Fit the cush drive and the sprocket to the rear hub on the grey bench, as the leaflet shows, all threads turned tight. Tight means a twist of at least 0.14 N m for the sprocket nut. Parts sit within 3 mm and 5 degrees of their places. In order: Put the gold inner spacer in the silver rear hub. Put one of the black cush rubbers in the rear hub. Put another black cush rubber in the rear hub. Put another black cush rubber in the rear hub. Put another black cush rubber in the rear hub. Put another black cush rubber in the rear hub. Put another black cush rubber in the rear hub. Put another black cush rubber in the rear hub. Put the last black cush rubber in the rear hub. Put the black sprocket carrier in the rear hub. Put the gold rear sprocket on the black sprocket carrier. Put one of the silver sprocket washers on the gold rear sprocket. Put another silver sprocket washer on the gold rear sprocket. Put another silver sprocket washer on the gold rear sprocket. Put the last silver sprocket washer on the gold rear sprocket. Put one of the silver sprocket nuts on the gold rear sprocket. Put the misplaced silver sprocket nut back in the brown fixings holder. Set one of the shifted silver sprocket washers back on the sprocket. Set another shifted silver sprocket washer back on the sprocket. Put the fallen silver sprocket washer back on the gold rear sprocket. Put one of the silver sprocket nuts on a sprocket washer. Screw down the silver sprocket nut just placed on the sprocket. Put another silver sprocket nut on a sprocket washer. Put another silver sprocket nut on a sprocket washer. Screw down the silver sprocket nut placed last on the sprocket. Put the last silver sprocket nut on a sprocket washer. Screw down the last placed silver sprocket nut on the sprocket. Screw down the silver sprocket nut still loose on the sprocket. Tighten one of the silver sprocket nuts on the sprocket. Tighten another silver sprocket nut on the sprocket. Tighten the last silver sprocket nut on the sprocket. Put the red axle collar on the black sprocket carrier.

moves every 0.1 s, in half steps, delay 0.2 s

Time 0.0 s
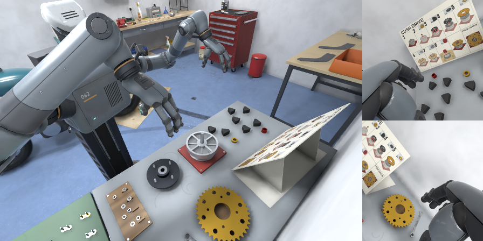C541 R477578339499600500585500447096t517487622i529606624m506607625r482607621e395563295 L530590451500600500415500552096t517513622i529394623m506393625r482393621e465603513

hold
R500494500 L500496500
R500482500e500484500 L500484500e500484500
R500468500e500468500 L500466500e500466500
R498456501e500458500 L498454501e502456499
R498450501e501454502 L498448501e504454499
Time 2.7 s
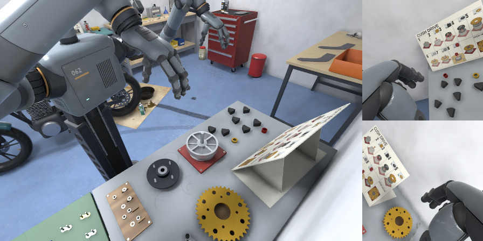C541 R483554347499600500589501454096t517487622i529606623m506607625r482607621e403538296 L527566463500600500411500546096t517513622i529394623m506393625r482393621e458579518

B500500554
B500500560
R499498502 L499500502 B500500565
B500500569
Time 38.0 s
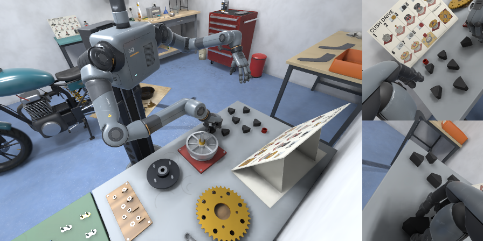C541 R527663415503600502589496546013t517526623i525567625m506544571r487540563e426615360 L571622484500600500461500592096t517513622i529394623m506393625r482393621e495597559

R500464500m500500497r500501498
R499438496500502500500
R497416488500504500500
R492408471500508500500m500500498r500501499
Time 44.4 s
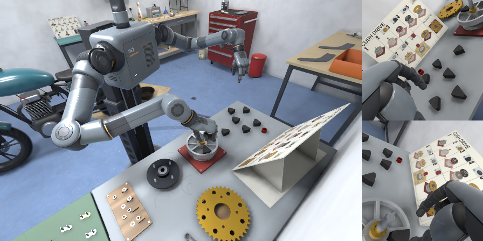C541 R512628365505600501600495507021t517521624i526572625m506544575r487540566e397593342 L570620475499600499480500598044t517497624i527416625m506456575r487459567e502597553

R440494414499494502500 L489538443500534500500t500497500i500505499
R442498414499492504500 L490538445500534500500t501482498i498522495m500500497r500500498
R442498414499492504500 L491538444498534501500t500501500i500501500m500499500r500501500
R442498414499492502500 L493538444498534499500t499498500
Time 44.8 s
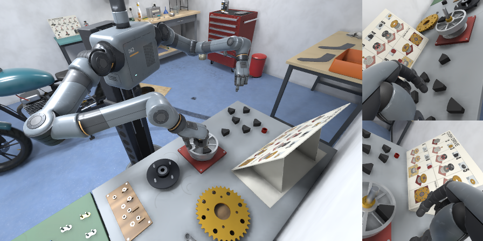C541 R500623347504600501599496512021t517521624i526572625m506544575r487540566e384582341 L568629462499600499507501600031t517488624i526423625m506456575r487459567e509600542

R442498414499492502500 L493538444498534499500t499504500m500500502r500500501
R442498414499492504500 L491536442498534501500
R446498421499492504500 L491538442498536501500
R453498434 L493538444500534500500
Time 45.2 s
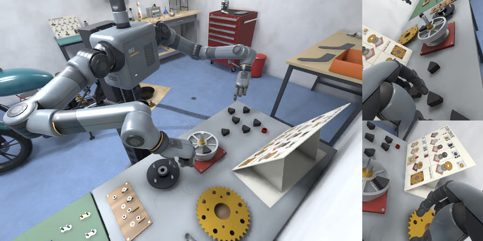C541 R489623331502600500598498518021t517521624i526572625m506544575r487540566e377577343 L567637451498600498530502596028t517484624i526424625m506456575r487460566e513601533

R469498454501496502500 L492544446500532500500
R487500481 L491552451498530499500
R497500497 L495556464498524499500
L500546484500512500500
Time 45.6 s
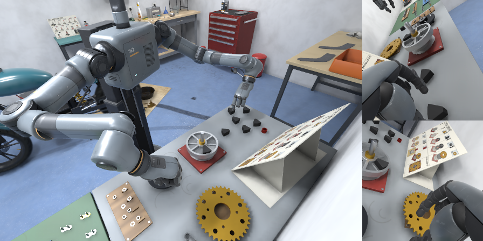C541 R479622316501600500597499522021t517521624i526572625m506544575r487540566e375577344 L565645439497600498553503585028t517484623i526423625m506456575r487460567e518602519

L499530496
L500514500
hold
hold
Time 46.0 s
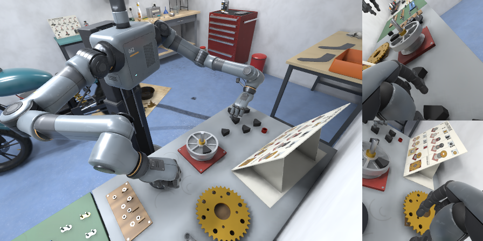C541 R479622315500600500597500523021t517521624i526572625m506544575r487540566e375577344 L564656434497600498563504578028t517484623i526423625m506456575r487460567e519603510

hold
L505508503t500497500i500503500m500500499
L509518504500498500500t501489499i499511498m500500498r500500499
L507522502t500497500i500503500m500500499r500500501
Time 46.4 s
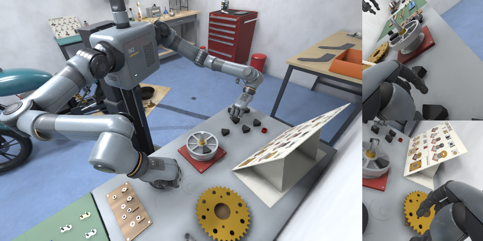C541 R479622316500600500597500523021t517521624i526572625m506544575r487540566e375577344 L564656434497600498562503578028t517484623i526423625m506456575r487460567e519603510

L502518501t501488498i499511498m500500498r500500498
L500510500t499504501i500496501m500500501r500500501
L500504500
Li501493501r500500501
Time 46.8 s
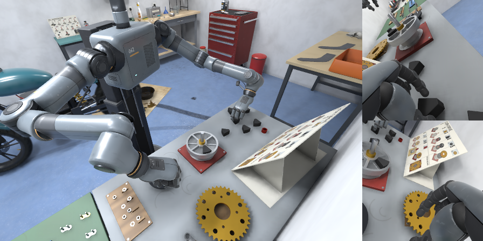C541 R479622316500600500597500523021t517521624i526572625m506544575r487540566e375577344 L565660434497600498562504578014t517475623i525432624m506456573r487460566e518604509

Lt500503500i500497500
Lt501495500i500503500
Lt501492500i500505500
Lt500493500
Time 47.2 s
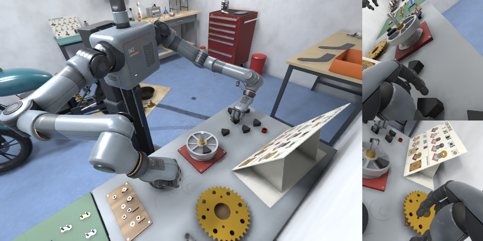C541 R479622316500600500597500523021t517521624i526572625m506544575r487540566e375577344 L565661434497600498562504579024t516481624i526426625m506456575r487460567e518604508

Lt500494500i500505500
Lt500495500i500505500
Li500505500
Lt500498499i500503499
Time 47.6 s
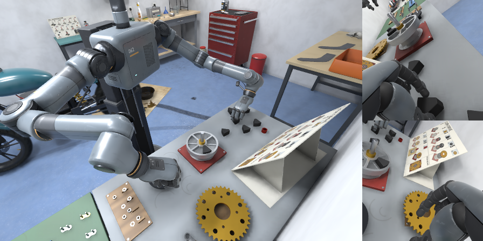C541 R479622316500600500597500523021t517521624i526572625m506544575r487540566e375577344 L565661434497600498562503579013t517473624i525432625m506456575r487460567e518604508

Lt501495498i500505498m500500497r500500497
hold
Lt501492498i500507498m500500497r500500497
Lm500500497r500500497
Li499507499m500500497r500500497
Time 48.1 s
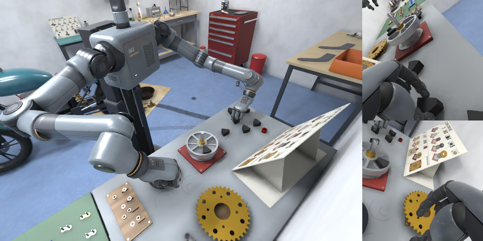C541 R479622316500600500597500523021t517521624i526572625m506544575r487540566e375577344 L565661434497600498562503579012t517473623i525433625m506456573r487460565e518604508

Lm500500497r500500497
L500496500i499508499m500500497r500500497
L498478499500498500500t501492499m500500497r500499498
L494456493500494500500
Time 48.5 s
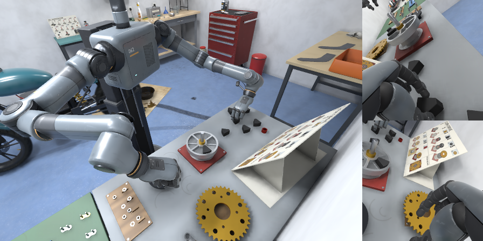C541 R479622316500600500597500523021t517521624i526572625m506544575r487540566e375577344 L565661434497600498562503579011t516472623i525433625m506456569r487460561e518604509

L480446478499484498500m500499498r500499499
L466446464500474500500
L459456453498468501500
L458468449498466501500
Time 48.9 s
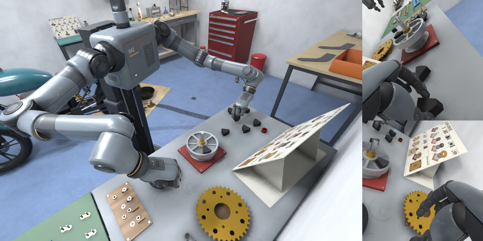C541 R479622316500600500597500523021t517521624i526572625m506544575r487540566e375577344 L564653432498600498557503582011t516472624i525433625m506456566r487459559e518604512

L456476450500466500500
L456478450500464500500
L456478450498464501500
L456476450498466501500
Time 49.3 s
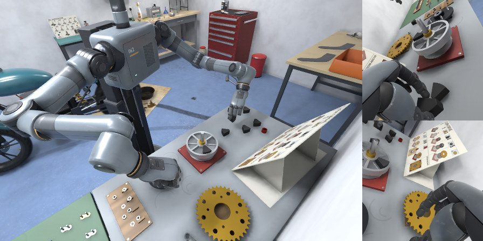C541 R479622316500600500597500523021t517521624i526572625m506544575r487540566e375577344 L553645420499600498532503595011t516472624i525433625m506455566r487458559e514609515

L456476450500466500500
L456478450500464500500
L456478450498464501500
L456476450498464501500
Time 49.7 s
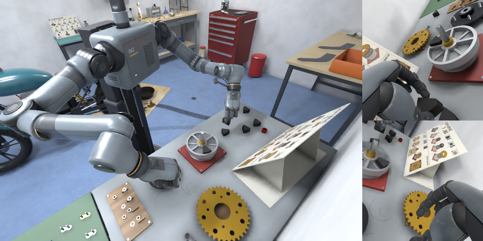C541 R479622316500600500597500523021t517521624i526572625m506544575r487540566e375577344 L545640410499600497509503600011t516472624i525433625m506455566r487458559e511612513

L456476450500464500500
L456476450500466500500t503493498r500499499
L456478450499466498500
L456482452499466498500
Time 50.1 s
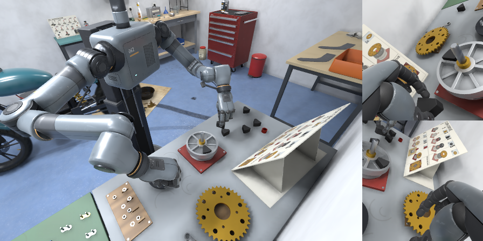C541 R479622316500600500597500523021t517521624i526572625m506544575r487540566e375577344 L536636399500600497481503598011t516472624i525433625m506455566r487458559e508616506

L459494453500466500500
L464510458500470500500
L476524473500482500500
L491532490500494500500
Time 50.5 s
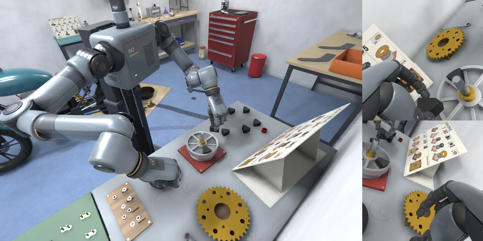C541 R479622316500600500597500523021t517521624i526572625m506544575r487540566e375577344 L526632388501600497456504590012t517472624i525433625m506455566r486457558e504618494

L498524501500498500500
hold
L500500500
hold
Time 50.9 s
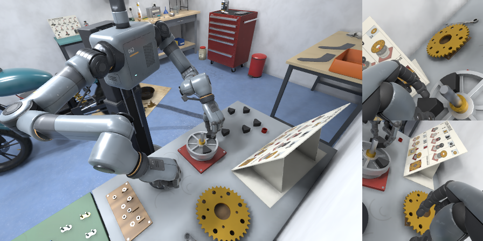C541 R479622316500600500597500523021t517521624i526572625m506544575r487540566e375577344 L523638384502600497449503586012t517472624i525433625m506455566r486457558e500620491

hold
L504508499498500499500
L506516498496500499500
L504518499
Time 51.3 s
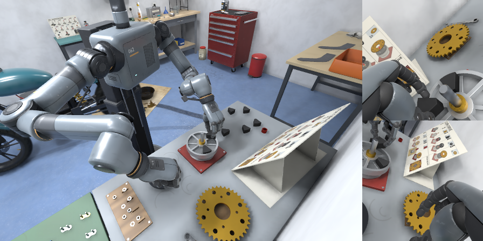C541 R479622316500600500597500523021t517521624i526572625m506544575r487540566e375577344 L523638384502600497449503586012t517472624i525433625m506455566r486457558e500620491

L502516499
L500516500
L500514500
L500512500
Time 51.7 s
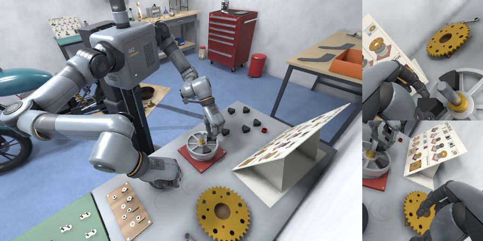C541 R479622316500600500597500523021t517521624i526572625m506544575r487540566e375577344 L524642384502600495449505586012t517472624i525433625m506455566r486457558e499621493

L500512500
L498512501
L498512501
Lt500493499
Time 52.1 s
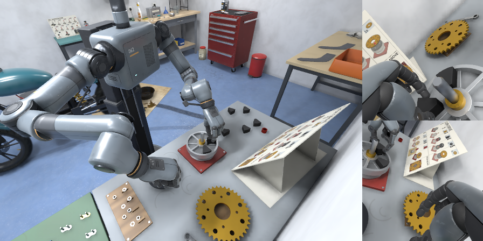C541 R479622316500600500597500523021t517521624i526572625m506544575r487540566e375577344 L524645384502600495449505586012t517472624i525433625m506455566r486457558e499621493

hold
hold
hold
Lt502494499i500505499
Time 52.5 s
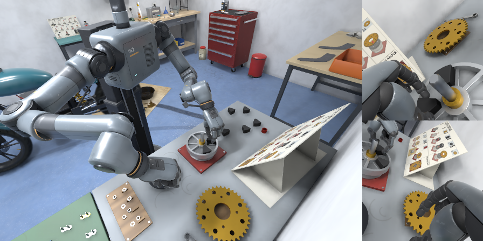C541 R479622316500600500597500523021t517521624i526572625m506544575r487540566e375577344 L524646384502600495449505586012t516472624i525434625m506455566r486457558e498622493

Lt501498500i500502500
Lt500501500i500499500
Lt500501500i500499500
Lt500502500i500498500
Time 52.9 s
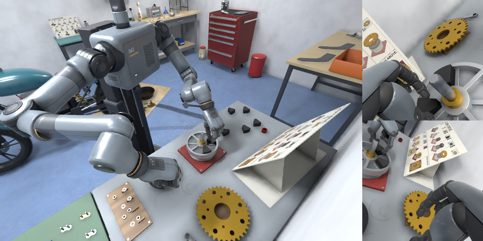C541 R479622316500600500597500523021t517521624i526572625m506544575r487540566e375577344 L524646384502600495449505586012t516473624i525433626m506455566r486457558e498622493

Lt500502500i500498500
Lt500505500i500496500m500500501r500501501
Lm500501505r500501504
Lt500503499i500498499m500501507r500501505
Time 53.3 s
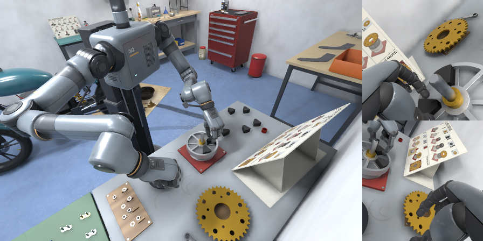C541 R479622316500600500597500523021t517521624i526572625m506544575r487540566e375577344 L524646384502600495449505586015t516475624i525431626m506455566r486457558e498622493

Lt501500499i500500499m500501507r500501506
Lr500501505
Lm500500503r500501504
hold
